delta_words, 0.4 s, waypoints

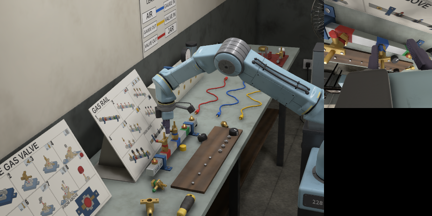R -20 834 1734, -1 100 0, -15 -1 99, 58. Base. Camera 925, -2 39 92, 100 5 0

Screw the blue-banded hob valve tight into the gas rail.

R right 17 up 35 near 13 cw 3 close 5 B500500500
